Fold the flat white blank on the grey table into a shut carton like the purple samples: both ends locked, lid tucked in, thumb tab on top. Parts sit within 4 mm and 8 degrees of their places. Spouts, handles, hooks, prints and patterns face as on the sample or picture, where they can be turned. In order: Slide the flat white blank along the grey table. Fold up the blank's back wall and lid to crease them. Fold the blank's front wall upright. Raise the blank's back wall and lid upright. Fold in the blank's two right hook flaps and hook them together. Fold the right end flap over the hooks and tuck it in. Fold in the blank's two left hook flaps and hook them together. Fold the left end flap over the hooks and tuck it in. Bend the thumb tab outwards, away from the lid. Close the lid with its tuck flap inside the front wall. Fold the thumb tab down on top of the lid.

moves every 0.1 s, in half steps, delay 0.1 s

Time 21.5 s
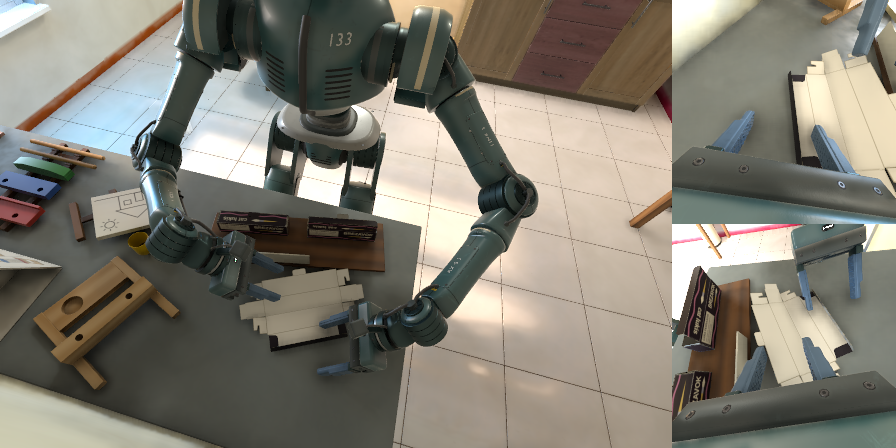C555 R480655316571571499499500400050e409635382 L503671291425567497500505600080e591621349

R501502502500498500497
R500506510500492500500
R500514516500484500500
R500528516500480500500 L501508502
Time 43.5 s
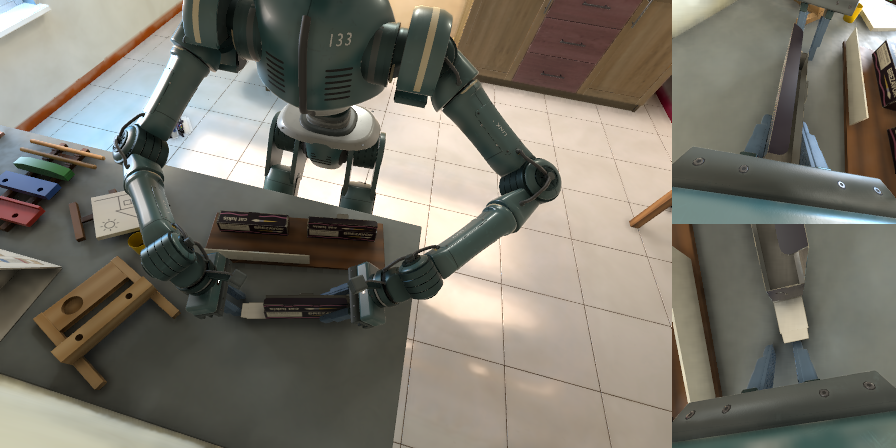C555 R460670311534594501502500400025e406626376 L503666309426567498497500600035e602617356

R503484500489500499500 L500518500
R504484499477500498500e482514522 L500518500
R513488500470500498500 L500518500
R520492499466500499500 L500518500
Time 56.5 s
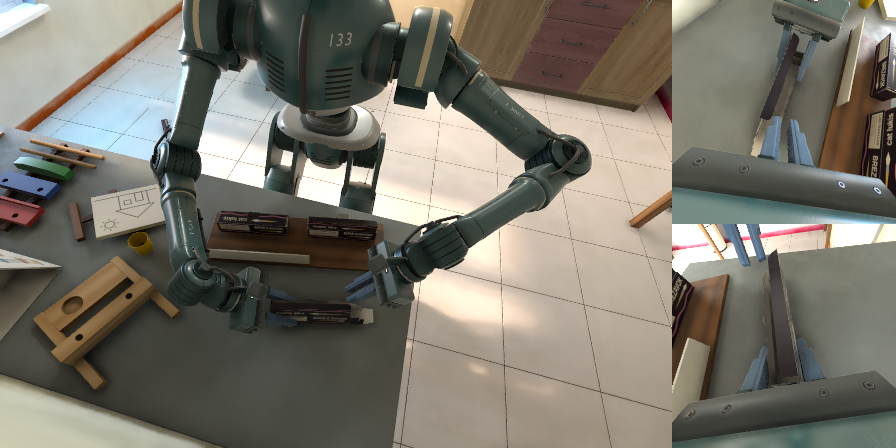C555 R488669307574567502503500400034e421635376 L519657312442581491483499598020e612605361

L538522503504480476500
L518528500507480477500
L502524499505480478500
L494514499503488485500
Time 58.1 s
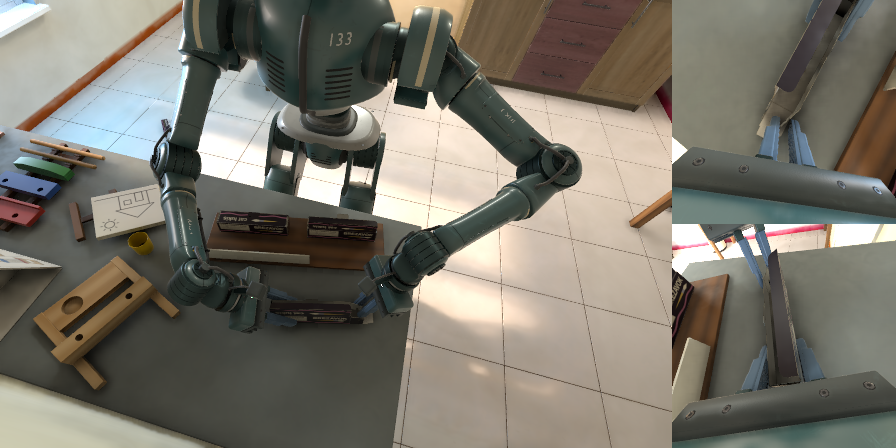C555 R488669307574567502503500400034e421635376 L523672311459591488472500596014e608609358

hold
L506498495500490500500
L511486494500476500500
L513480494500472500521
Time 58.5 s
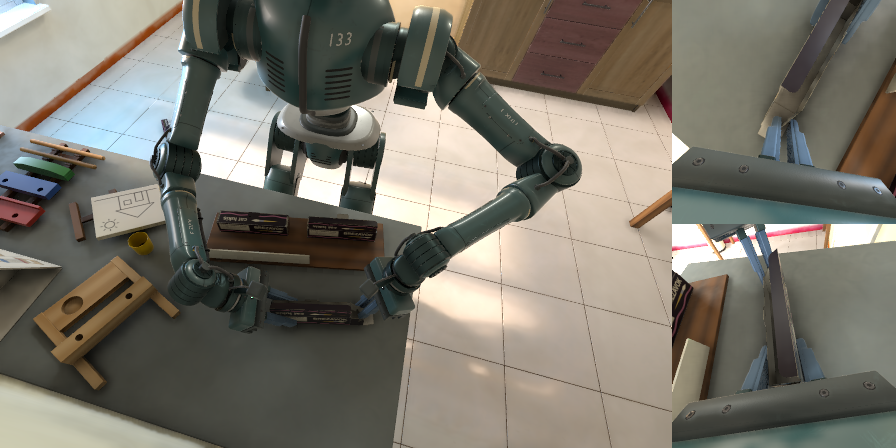C555 R488669307574567502502500400035e421635376 L523672310460591487468499595010e607609357

R498500501
L502496499
hold
hold
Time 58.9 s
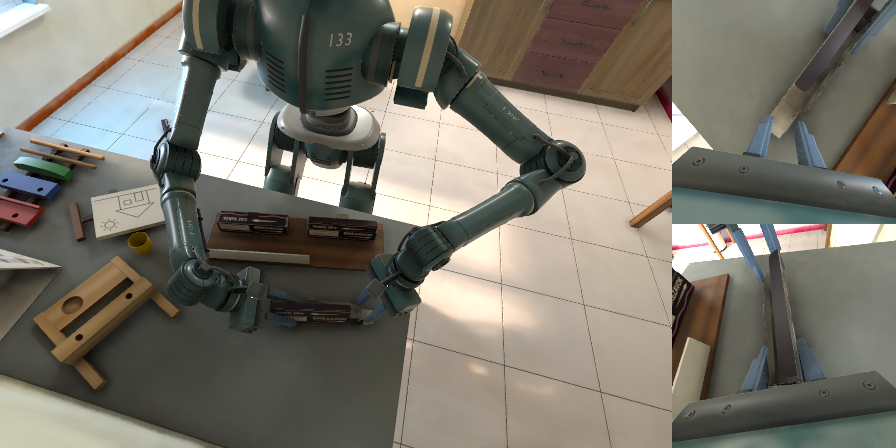C555 R488669307574567502503500400035e421635376 L525669309461591483459499591031e609608359

L500500500
R500496500 L502496496500492500500
R500490500 L505490491500476500500
R500484500 L501488489500474500500
R502482499 L493490488500484500500
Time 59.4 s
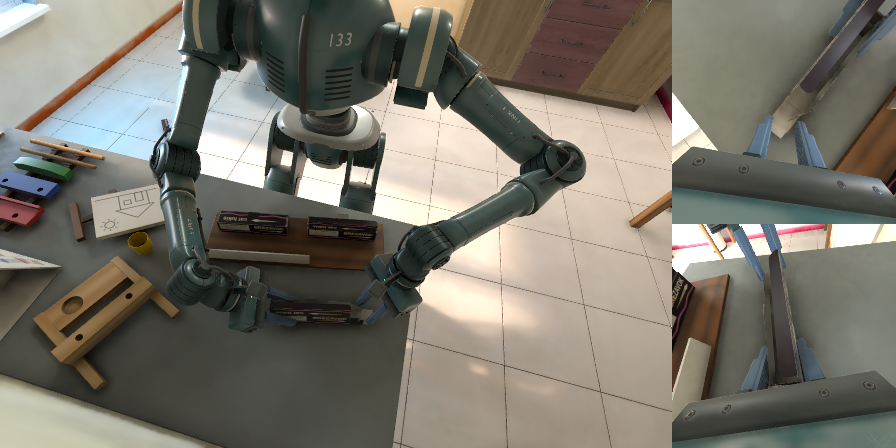C555 R488668307574567502503500400035e421635376 L525668308462591480452499588031e609608359

R502486499 L485494491500496500479
L484500500
L488502504
hold
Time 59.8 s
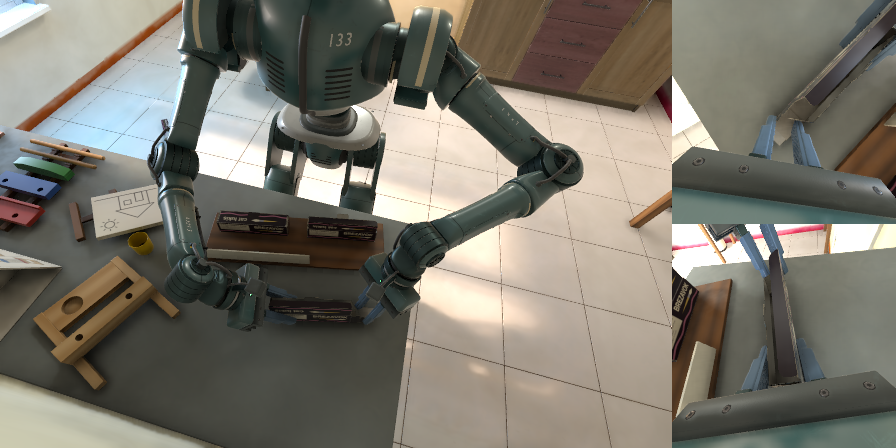C555 R488665307574567502503500400035e420634376 L523667307464591478447499585014e607609357

L497502503
L495502504
L495500507e499492496
L495500507e499492496
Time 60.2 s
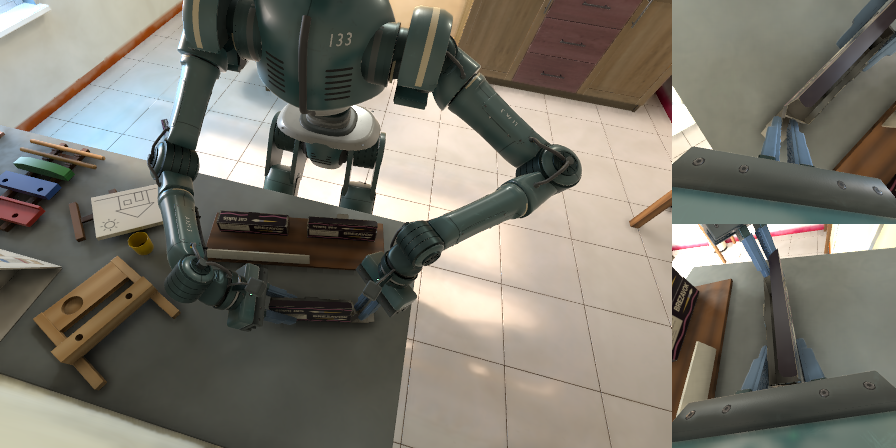C555 R488665307574567503503500400035e420634376 L522667307464591478447500585010e607609357

L496500508500508500500e502494499
R500500500 L500500513500524500500e507496505
L503500516500536500515
L498500517500540500500
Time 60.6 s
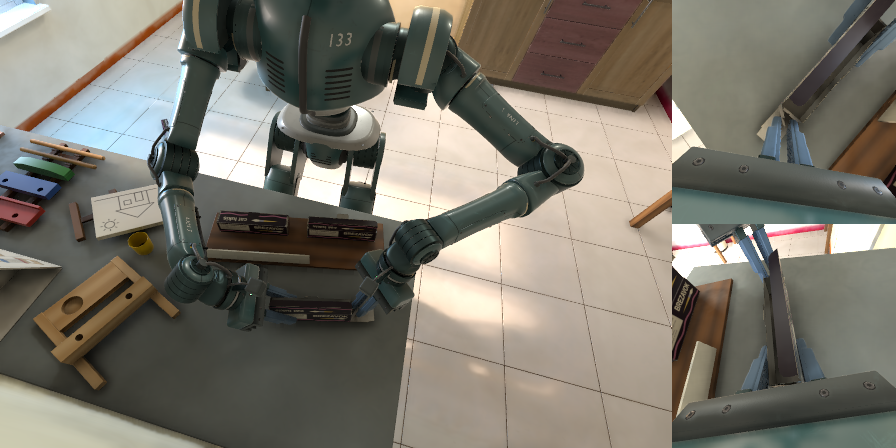C555 R488665307574567503503500400035e420634376 L521667310462591482456500590010e608608357

L494500512500540500500
L494500505500540500500
L494500499500540500500
L493500498500540500500
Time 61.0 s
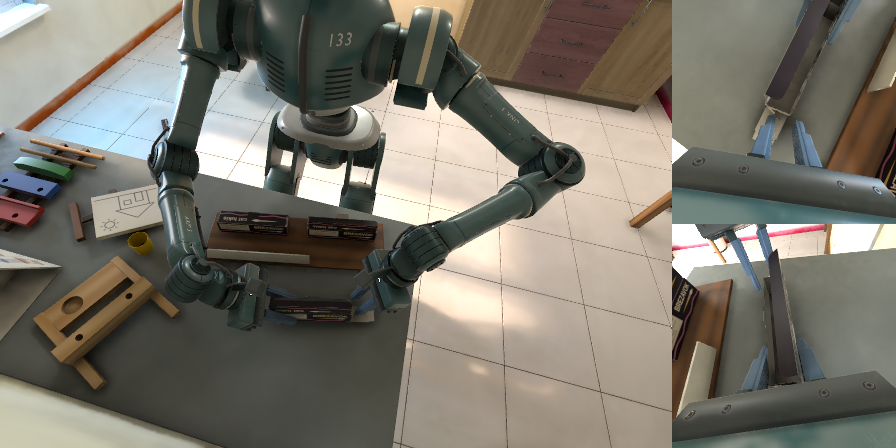C555 R488665307574567502503500400034e420634376 L520667312458591493484500599025e606608355

L493500498500532500500
L494498499
hold
hold
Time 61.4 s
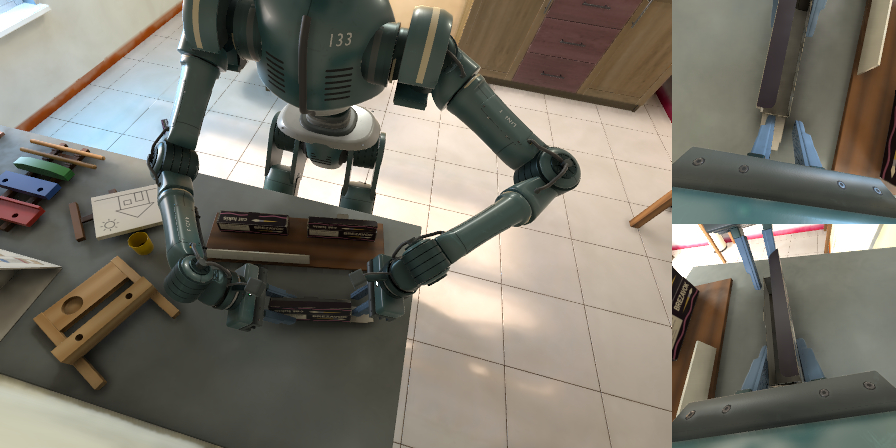C555 R488665307574567502503500400035e420634376 L519667311458591501501499600025e604608354

hold
hold
hold
hold
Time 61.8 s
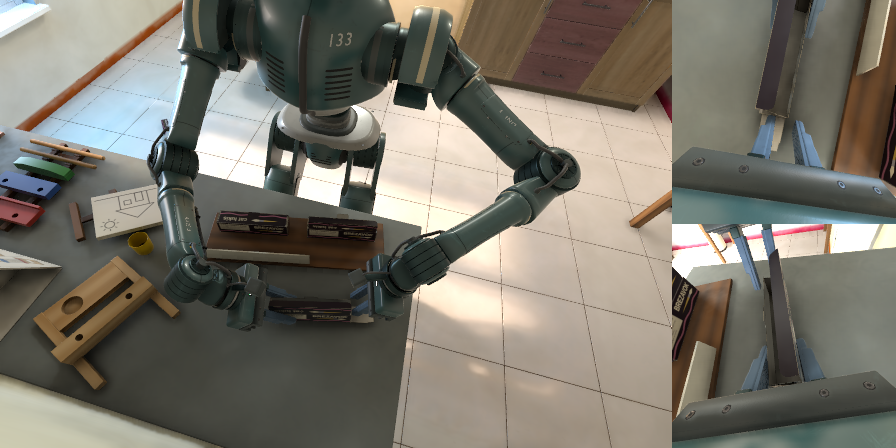C555 R488665307574567502503500400035e420634376 L519667311458591501501499600025e604608354

hold
R501500502500500500507
hold
hold
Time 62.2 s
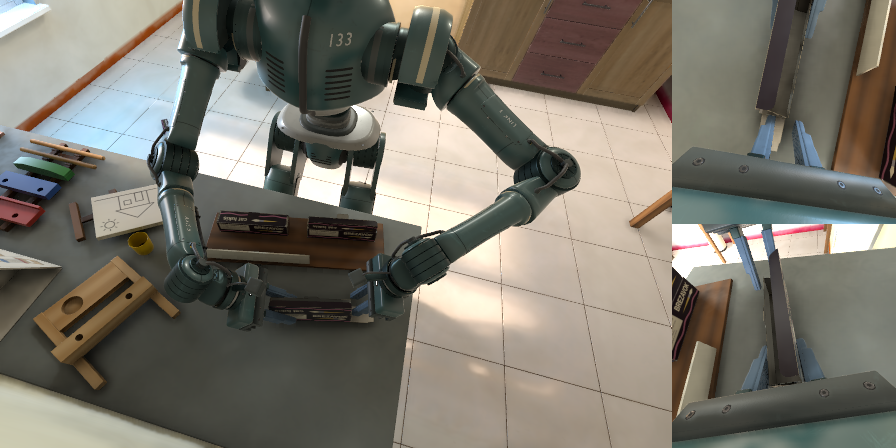C555 R488665307574567502503500400034e420634376 L519667311458591501501499600025e604608354

R502500499
L502498499
L513488500499500496500
L530478502499500493500
L549482504499500493500
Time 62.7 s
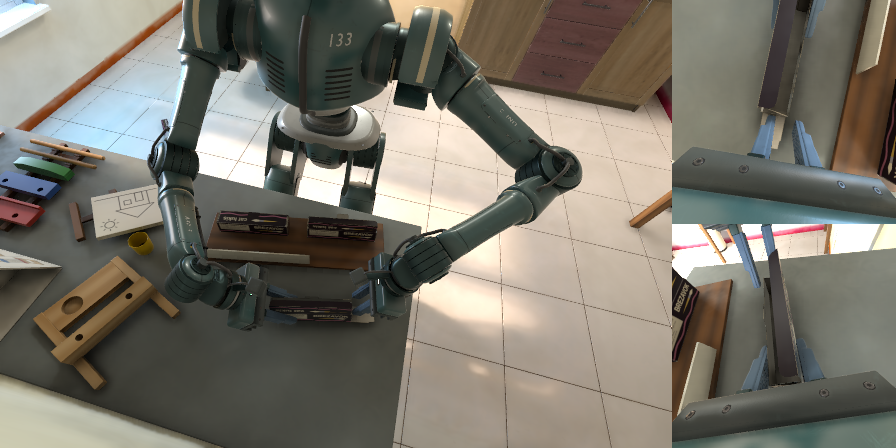C555 R488665307574567502503500400034e420634376 L521666311459591501501500600025e605608354

L561492505499500493500
L555502504501500492500
L538506503501500492500
hold
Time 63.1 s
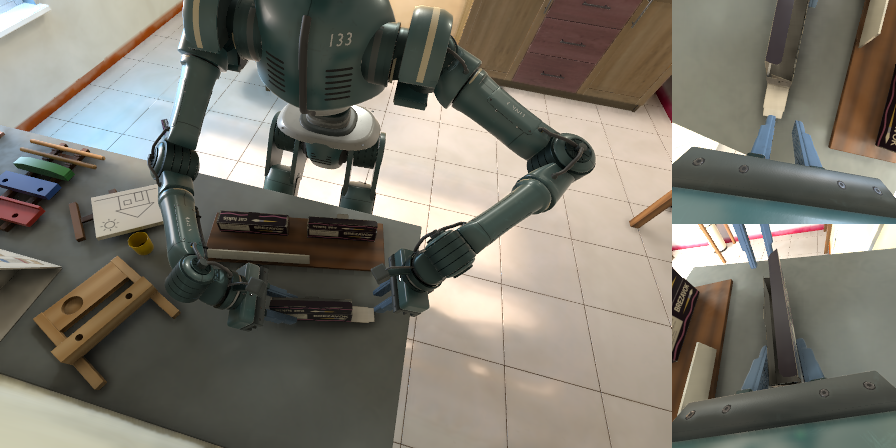C555 R488665307574567502503500400034e420634376 L532664312464593500501500600025e610604358

L506502501
hold
hold
hold
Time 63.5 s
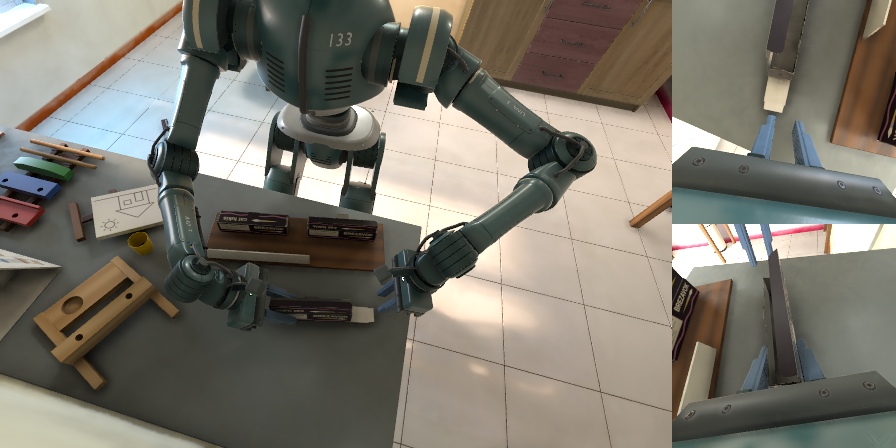C555 R488665307574567502503500400034e420634376 L533665312466594501501500600025e611603359

hold
hold
hold
hold
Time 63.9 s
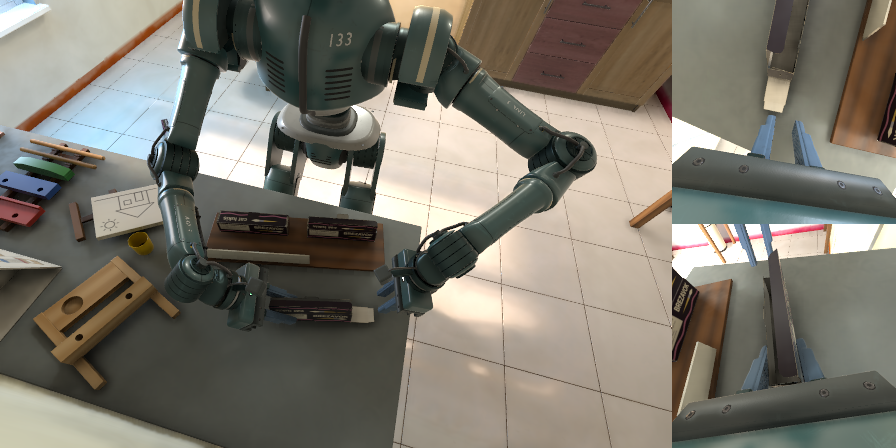C555 R488665307574567502503500400034e420634376 L533665312466594501501500600025e611603359

hold
hold
hold
hold
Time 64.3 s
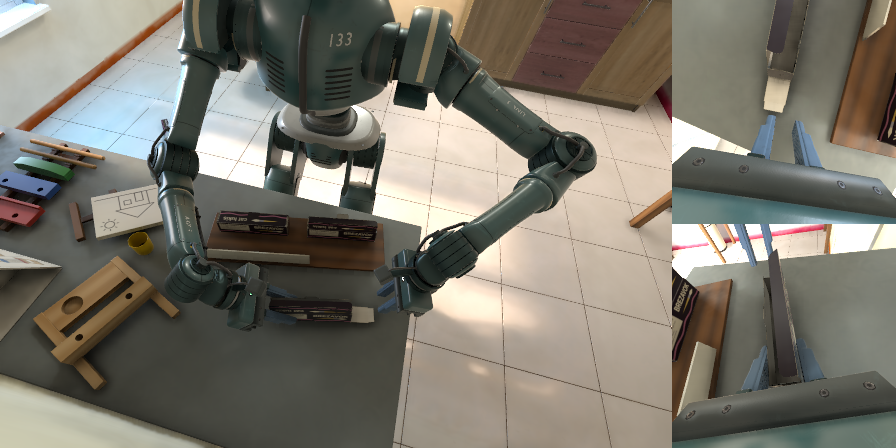C555 R488665307574567502503500400034e420634376 L533665312466594501501500600025e611603359

hold
R500496500 L500516500
R500494500 L499530498
R500492500e504504502 L497538500
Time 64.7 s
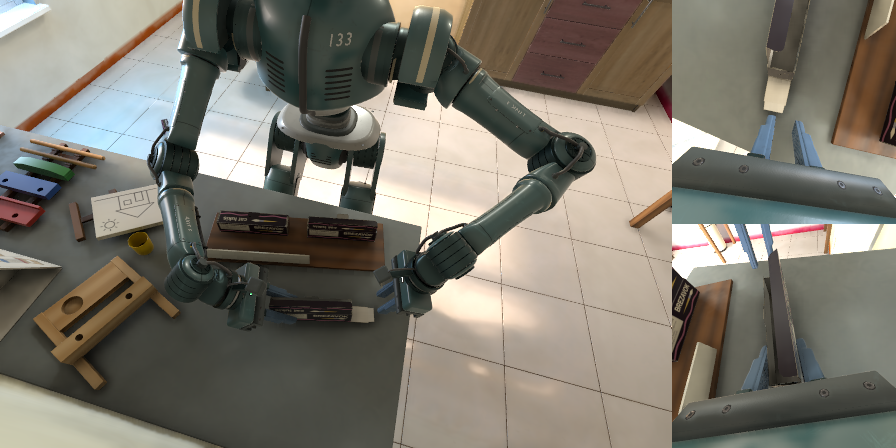C555 R488664307574567502503500400034e420634376 L533668312466594501501500600025e610605359

R500492500 L496534498
L490522500
L487510500
R500504500 L490496500
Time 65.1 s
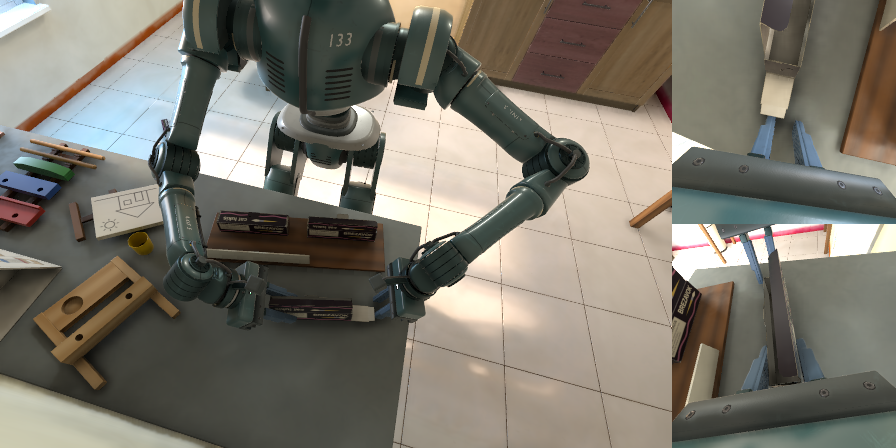C555 R488663307574567502503500400034e421634376 L532672312466594501501500600025e609606358

R500510500 L494490499497500500500
R500516500 L496484498487500500500
R500520500 L494484499477500500500
R501520502 L487490500472500500500
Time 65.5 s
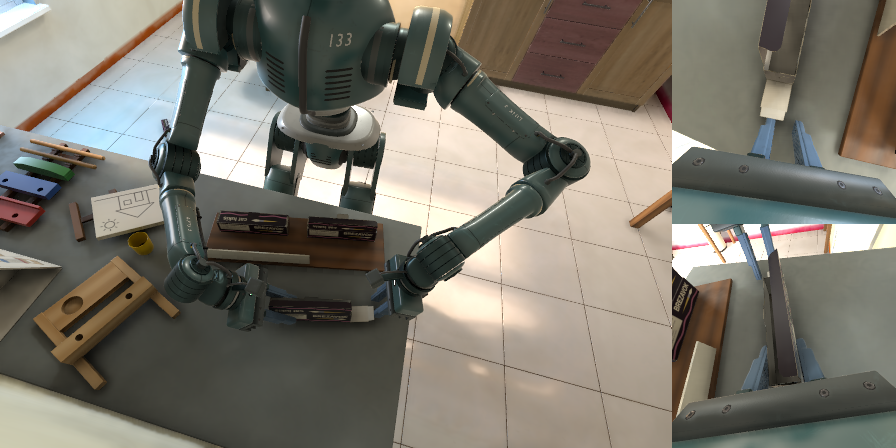C555 R488666307574567502503500400034e421635376 L531670312466594493501508600025e610606359

R500518500 L482494500468500498500
R500510500 L476494499465500498500
L473494499465498498500
L480496498477498498500
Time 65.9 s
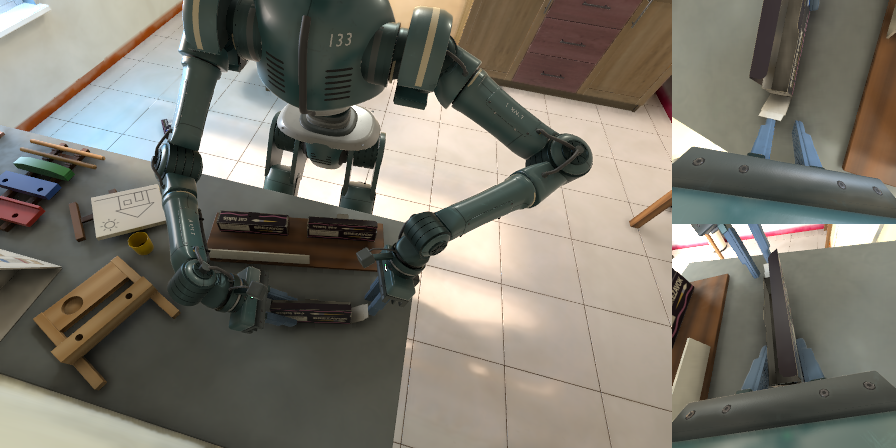C555 R488669307574567502503500400034e421635376 L526668312467589470501532595025e611607361

L492498499492500499500
hold
hold
hold
R500500500500500500509 L487496500486498499500
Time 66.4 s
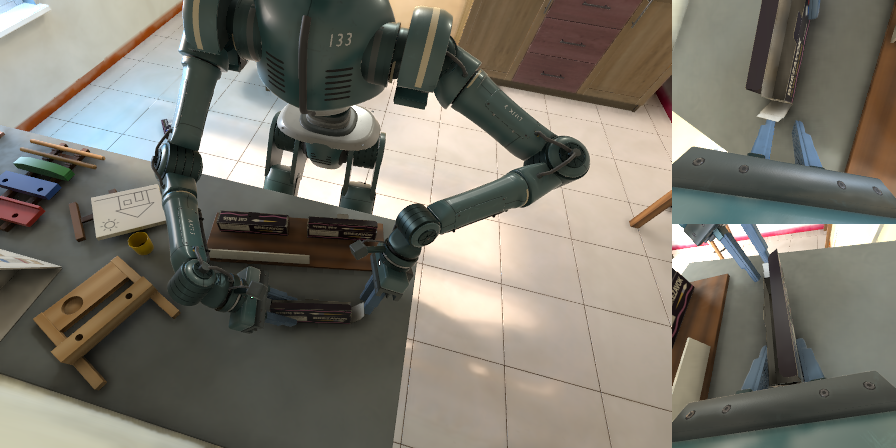C555 R488669307574567502503500400034e421635376 L525668312467588467501535593025e611607361

L476490499475496495500
L470486501479496494500
L476488499491496492500e474510475
L482494500498494488500
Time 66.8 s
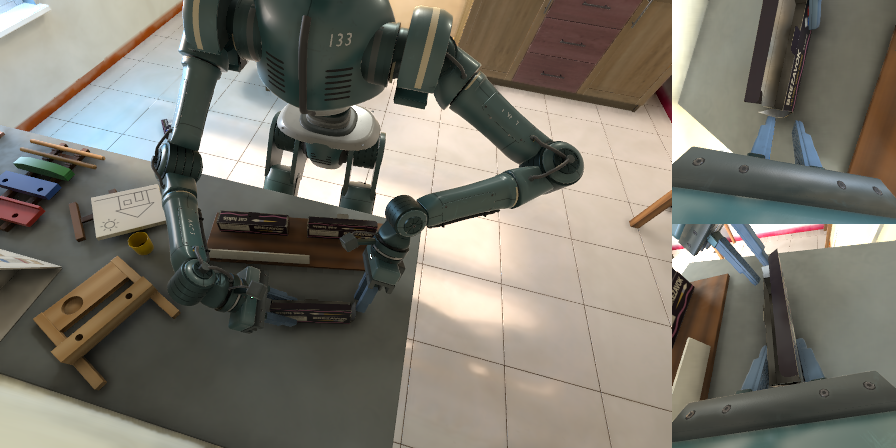C555 R488669307574567502503500400034e421636376 L520666312471584455500547588025e607610358

L486500499500492484500
L487506500501494486500
L490512500501496492500
L494512502502498496500
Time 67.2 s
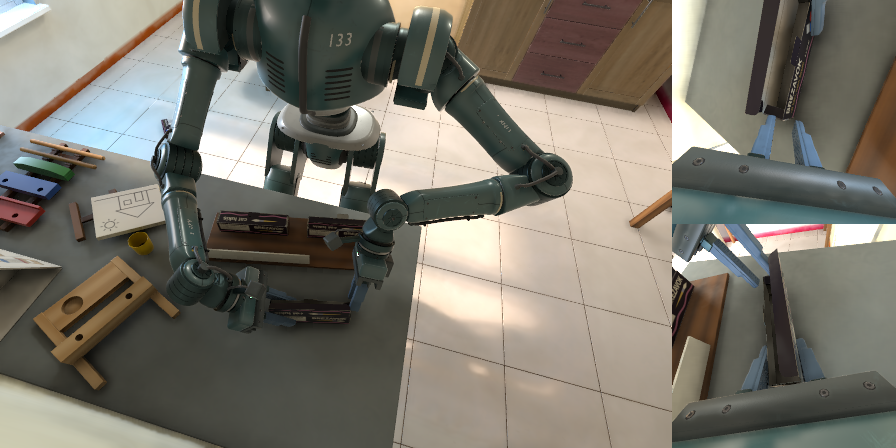C555 R488669307574567502503500400034e421636376 L518665311480586454500547588025e602612353

hold
hold
L497510503503502500500
R506500501500498500508 L494510502
